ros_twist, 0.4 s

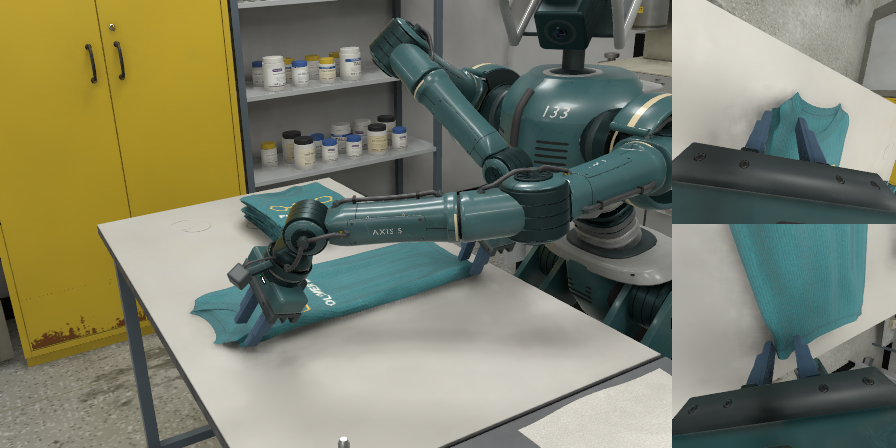R 260 20 831, 0 -42 -91, -1 -91 42, 27. L 683 30 830, 34 -42 -84, 0 -90 44, 34. Base. Camera 962 920 1348, -41 -84 -36, -89 46 -5

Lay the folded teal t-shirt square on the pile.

right_twist: {linear: {x: 0.001, y: 0.007, z: 0.014}, angular: {x: 0.08, y: 0.00, z: 0.00}}
right_gripper: {position: 0.062}
left_twist: {linear: {x: 0.001, y: 0.006, z: 0.016}, angular: {x: 0.06, y: -0.01, z: 0.00}}
left_gripper: {position: 0.062}
cmd_vel: {linear: {x: 0.000, y: 0.000}, angular: {z: 0.000}}
